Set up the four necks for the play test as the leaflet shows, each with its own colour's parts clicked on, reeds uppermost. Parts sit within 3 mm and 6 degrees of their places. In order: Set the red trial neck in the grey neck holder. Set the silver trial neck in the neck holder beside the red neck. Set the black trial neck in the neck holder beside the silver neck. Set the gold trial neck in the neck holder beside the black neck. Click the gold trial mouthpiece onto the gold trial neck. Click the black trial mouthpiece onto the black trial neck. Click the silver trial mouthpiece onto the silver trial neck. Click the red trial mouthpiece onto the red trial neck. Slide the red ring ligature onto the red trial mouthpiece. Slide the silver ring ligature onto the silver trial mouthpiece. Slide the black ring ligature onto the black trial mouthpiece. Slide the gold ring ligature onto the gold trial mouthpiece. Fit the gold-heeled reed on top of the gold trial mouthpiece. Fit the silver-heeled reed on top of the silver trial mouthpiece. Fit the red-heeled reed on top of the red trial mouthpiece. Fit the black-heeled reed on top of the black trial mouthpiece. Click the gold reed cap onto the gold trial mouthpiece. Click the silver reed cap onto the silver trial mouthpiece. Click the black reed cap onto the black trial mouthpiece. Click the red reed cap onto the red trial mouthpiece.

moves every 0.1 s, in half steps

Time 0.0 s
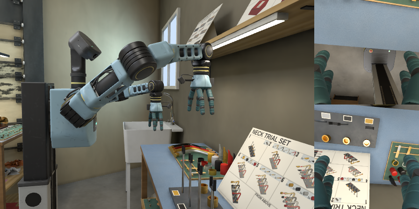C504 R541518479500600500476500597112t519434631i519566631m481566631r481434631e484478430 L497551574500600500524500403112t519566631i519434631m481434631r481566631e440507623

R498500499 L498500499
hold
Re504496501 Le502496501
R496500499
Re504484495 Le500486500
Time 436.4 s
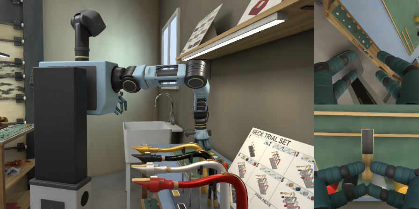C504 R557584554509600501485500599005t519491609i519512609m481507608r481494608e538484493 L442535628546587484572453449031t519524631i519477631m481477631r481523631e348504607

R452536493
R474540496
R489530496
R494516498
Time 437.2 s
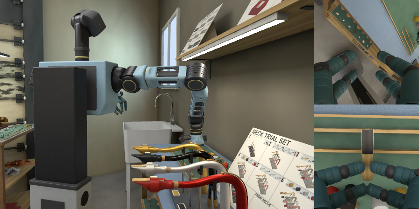C504 R553590553508600501485500599005t519491609i519512609m481507608r481494608e539486494 L442535628546587484572453449031t519524631i519477631m481477631r481523631e348504607

R499532496
R500544494
R500546494
R497540495
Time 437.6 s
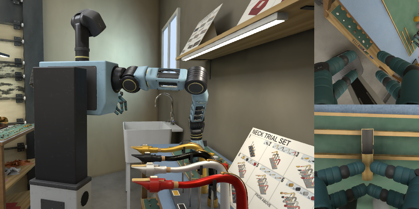C504 R553598552508600501485501599005t519491609i519512609m481507608r481494608e539490496 L442535628546587484572453449031t519524631i519477631m481477631r481523631e348504607

R497530497
R497518497500500500500
Rt500502499i500496498
Rt500501500i500499500m500499500r500501500
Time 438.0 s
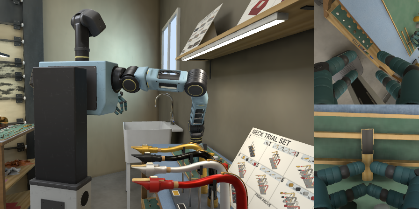C504 R553601552508600501485501599005t519490609i519512609m481507608r481494608e539492498 L442535628546587484572453449031t519524631i519477631m481477631r481523631e348504607

R498498499t500499500i500501500m500501500r500499500
Rt500497500i500504500m500503500r500497500
Rt500494500i500506500m500506500r500494500
Rt500489500i500509500m500512501r500487501
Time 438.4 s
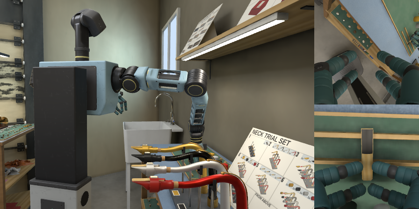C504 R553601552508600501485501599013t519487609i519516609m481510608r481490608e539492498 L442535628546587484572453449031t519524631i519477631m481477631r481523631e348504607

Ri500507500m500511501
Rm500509501
hold
Rr500498500
hold
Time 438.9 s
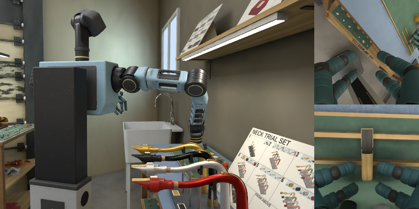C504 R553601552508600501485501599026t519479609i519521609m481521609r481479609e539492498 L442535628546587484572453449031t519524631i519477631m481477631r481523631e348504607

hold
R498496499
R498482499
R498464499
R497446497
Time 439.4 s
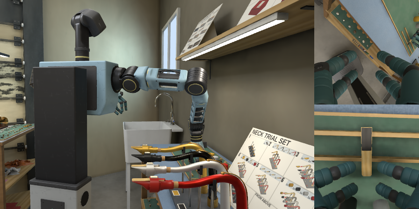C504 R553599552508600501484500599026t519479609i519521609m481521609r481479609e539491497 L442535628546587484572453449031t519524631i519477631m481477631r481523631e348504607

R497434497
R497436497
R498444499
R498464499
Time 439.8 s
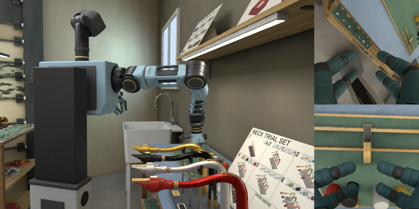C504 R553587552508600501484500599026t519479609i519521609m481521609r481479609e538484493 L442535628546587484572453449031t519524631i519477631m481477631r481523631e348504607

hold
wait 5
R499498497
hold
hold
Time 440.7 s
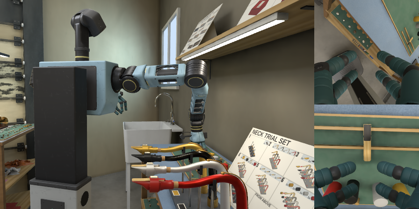C504 R553586552508600501485501599026t519479609i519521609m481521609r481479609e538483493 L442535628546587484572453449031t519524631i519477631m481477631r481523631e348504607

Rt500499502i500501502m500502502r500498502
Rt500489513i500511513m500511513r500489513
Rt500475520i500527521m500528521r500472521
Rt500461519i500538520m500538520r500461520
Rt500466510i500534511m500534511r500466511
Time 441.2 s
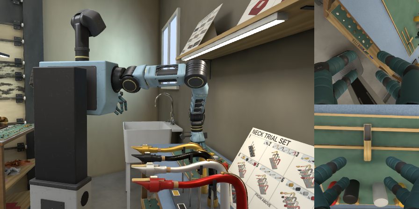C504 R553586552508600501485501599071t519455629i519543628m481543628r481457628e538483493 L442535628546587484572453449031t519524631i519477631m481477631r481523631e348504607

Ri500523503m500523503r500477503
Rt500492499
hold
hold
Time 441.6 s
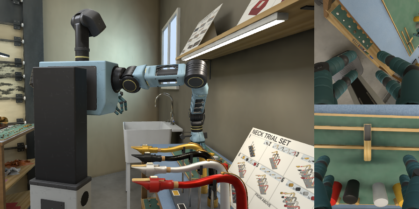C504 R553586552508600501485501599112t519434631i519566631m481566631r481434631e538483493 L442535628546587484572453449031t519524631i519477631m481477631r481523631e348504607

R492498518502520501500t500512500i500489500m500488500r500512500
R485498539502542501500i500488500m500488500r500512500
R480498563502566501500t500511500m500489500
R475498576502580501500t500511499i500491499m500490499r500510499
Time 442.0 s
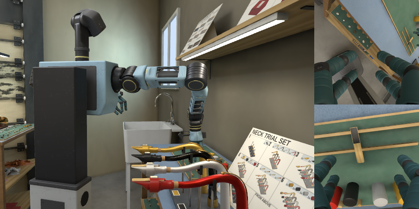C504 R552586556508600500499500600096t519445631i519556632m481556632r481444632e539487495 L442535628546587485572453449031t519524631i519477631m481477631r481523631e348504607

R474498582504588499500t500511500i500490500m500489500r500510500
R473498584504590499500t500511500i500489500m500489500r500511500
R471498583504592499500t500512500i500489500m500489500r500511500
R471498585504592499500t500512500i500489500m500489500r500511500e498552566
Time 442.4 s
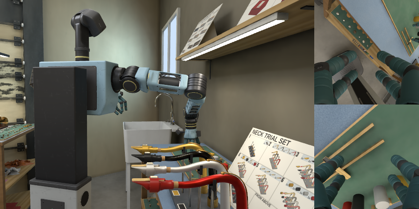C504 R548586572506600498555498584070t519459631i519544632m481544631r481456631e540497505 L442535628546587484572453449031t519524631i519477631m481477631r481523631e348504607

R471496585504592499500t500512500i500489500m500489500r500511500
R472496588504592499500t500512500i500489500m500489500r500511500
R472496586504592499500t500511500i500489500m500488500r500512500
R472498586506592500500t500505500i500488500m500489500r500512500
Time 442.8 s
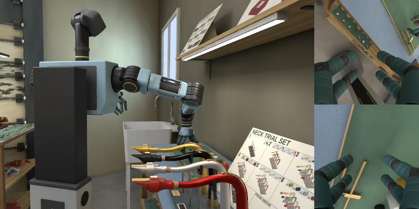C504 R543586587505600496591497542043t519473631i519532632m481531632r481468632e538505517 L442535628546587485572453449031t519524631i519477631m481477631r481523631e348503607

R471498583506592500500t500504500i500494500m500494500r500506500
R471498583506592500500i500494500m500495500r500505500
R471498583504592499500t500505499i500495498m500495498r500505498
R471498585504592499500t500501500i500497500m500498500r500502500e464526581
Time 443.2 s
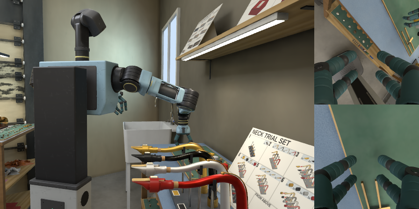C504 R539586600503600497600497495032t519477631i519525632m481525632r481475632e534512529 L442535628546587485572453449031t519524631i519477631m481477631r481523631e347503607

R472496586504592499500i500499500m500499500r500501500e460518584
R472496586504590499500t500498500e455514582
R473496584504590499500e448512582
R472498581504590499500e442508582
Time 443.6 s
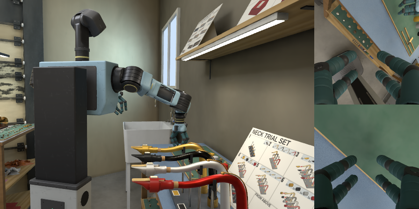C504 R535586616501600497582498444030t519477631i519523631m481523631r481477631e527515543 L442535628546587485572453449031t519524631i519477631m481477631r481523631e347504607

R474498574504582499500
R478498562504568499500
R485498539504544499500
hold
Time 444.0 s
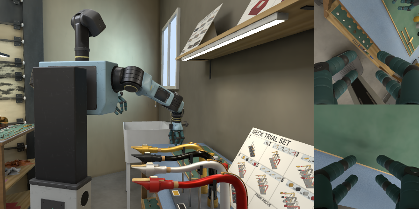C504 R530586629499600499546500411030t519477631i519523631m481523631r481477631e518515555 L442535628546587484572453449031t519524631i519477631m481477631r481523631e347503607

hold
hold
hold
hold
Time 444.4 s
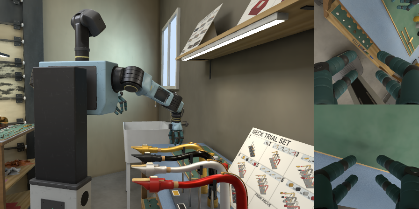C504 R530586630500600500543500410030t519477631i519523631m481523631r481477631e518515555 L442535628546587484572453449031t519524631i519477631m481477631r481523631e347503607

hold
L496500499
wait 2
B496500496
B485499484
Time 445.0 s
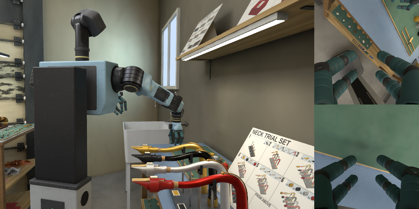C504 R531586629500600500543500410030t519477631i519523631m481523631r481477631e518515554 L442536628546587484571453449031t519524631i519477631m481477631r481523631e347504606

B469498466
L498494487 B455497451
B446497441
B442497437
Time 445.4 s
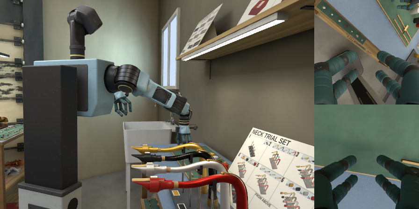C504 R540586603500600500533500406030t519477631i519523631m481523631r481477631e520515522 L451536611545587479566452441031t519524631i519477631m481477631r481523631e356504597

B444497439
B452498448
B465498461
B481499478
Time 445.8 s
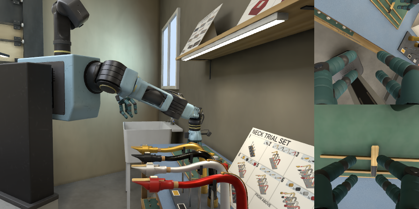C504 R549585553500600501516501401030t519477631i519523631m481523631r481477631e515515487 L463535577540587472554453430031t519524631i519477631m481477631r481523631e367504584

R499502508498500499500
hold
hold
hold
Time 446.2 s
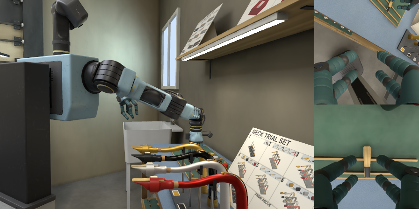C504 R549586552500600500515500401030t519477631i519523631m481523631r481477631e514515485 L464536577540587471553453430031t519524631i519477631m481477631r481523631e368504583

hold
hold
hold
hold
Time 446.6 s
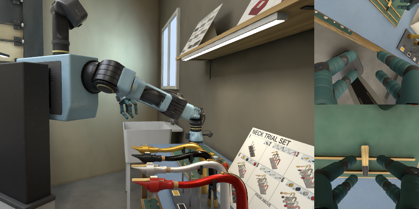C504 R549586551500600500515500401030t519477631i519523631m481523631r481477631e515515484 L464535576540587472553453430031t519524631i519477631m481477631r481523631e367504583

hold
hold
hold
hold
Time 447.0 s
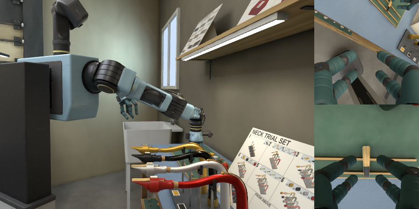C504 R549586552500600500515500401030t519477631i519523631m481523631r481477631e515515484 L464535577540587471553453430031t519524631i519477631m481477631r481523631e367504583

R497514497
R496532499
R496548499
R498552499
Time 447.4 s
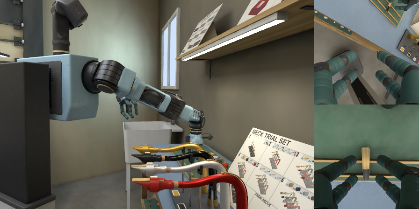C504 R549590552500600500515500401030t519477631i519523631m481523631r481477631e513517486 L464535577540587471553453430031t519524631i519477631m481477631r481523631e367504583

R496546499
R496538499t500505500i500494500m500495500r500506500
R497522497t500510500
R497510497t500504501i500494500m500494500
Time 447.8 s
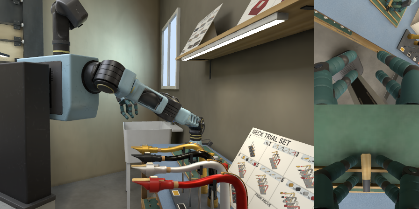C504 R549598552500600500515500401023t519481631i519520631m481520631r481480631e509518490 L464535577540587471553453430031t519524631i519477631m481477631r481523631e367504583

Rt500505500i500494500m500494500r500506500
Rt500501499i500497499m500498499r500502499
Rt500505499i500492498m500494498r500507498
R496498499500498500500t500505499i500491497m500494498r500507498
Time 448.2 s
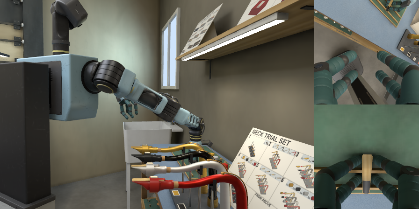C504 R549598551500600500515500401017t519485631i519518631m481516631r481484631e509518491 L464535576540587471553453430031t519524631i519477631m481477631r481523631e367504583

Rt500504499r500506498
hold
hold
R497494497 L491498501t500502500i500498500m500498500r500502500
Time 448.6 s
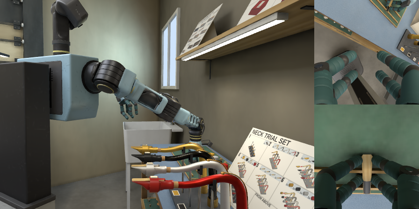C504 R549598552500600500516500401013t519487631i519515631m481514630r481487630e509518491 L464535577540587471553453430031t519524631i519477631m481477631r481523631e367504583

R497478497 L467498517500504500500
R495454496 L436498534500510500500t500501500
R492422498502498501500 L403496555500516500500
R484400497502492501500 L382496565500520500500
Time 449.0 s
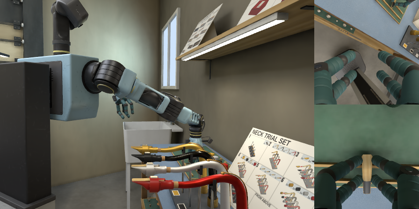C504 R549594552500600500516500401013t519487630i519515631m481514630r481487630e512517487 L458535580539587470551453428034t519525631i519475631m481475631r481525631e360504584

R461396498506476502500 L387496563500518500500
R434404498511454504500e537480438 L406498550500516500500
R404424497515432505500e532484435 L442498532500510500500
R384440496519414506500 L470500515
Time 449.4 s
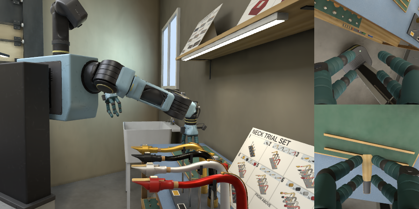C504 R542577552499600505532505405012t519487630i519515631m481514630r481487630e519514475 L440535591536587467543452423034t519525631i519475631m481475631r481525631e349503584

R370452498519406506500
R366454499519402506500
R365456501520402504500
R365454501520400504500
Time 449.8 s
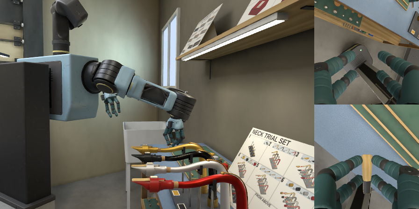C504 R518567552491599515581516443012t519486630i519515631m481514630r481487630e521513467 L438535592536587466542452423034t519525631i519475631m481475631r481525631e348503584

R367456501518400502500
R367456501519400500500
R367456501518400497500e496498526
R367456501518400497500e492496537
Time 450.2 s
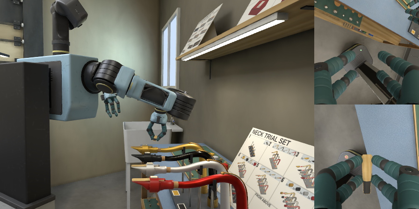C504 R498561553483597517598518492012t519486630i519515631m481514630r481487630e521514469 L438535592536587466542452423034t519525631i519475631m481475631r481525631e348503584

R367454501516400497500
R367454503516400497500
R367454503514400494500
R367456503514402494500 L501498496500502500500
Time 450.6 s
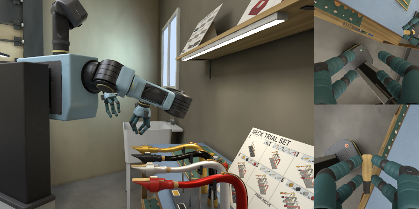C504 R472552553476596514582512556012t519486630i519515631m481514630r481487630e518513478 L438535592536587466542453423034t519525631i519475631m481475631r481525631e348503584

R367454503513402494500 L512498489500504500500
R367454501511402493500 L528496479500506500500
R367454501511400493500 L560496458500512500500
R367454501509402492500 L586496442501518498500
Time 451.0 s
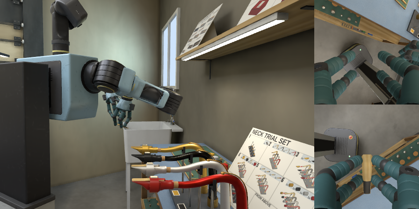C504 R449544554475597506537504593012t519486630i519515631m481514630r481487630e510511494 L442535589534587464540452421034t519525631i519475631m481475631r481525631e353503584

R367454503507402492500 L598496431501520498500
R369454502505404491500e405454600 L592496437501518498500
R378458501505412491500 L561496454501512498500
R395464500502426492500
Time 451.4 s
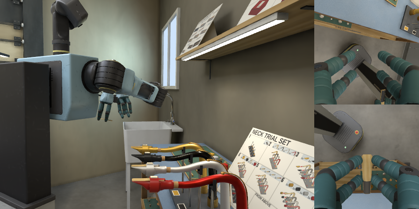C504 R427537555480598495480501598012t519486630i519515631m481514630r481487630e495504511 L458534579530587461530452418034t519525631i519475631m481475631r481525631e368503583

R431476499501452496500
hold
hold
hold
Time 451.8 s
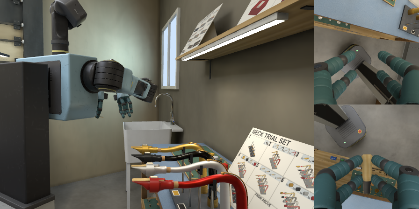C504 R418534555484598492459501591012t519486630i519515631m481514630r481487630e487501517 L458534578531587461529452417034t519525631i519475631m481475631r481525631e368503583

R505500497502500501500
R501500496
hold
hold
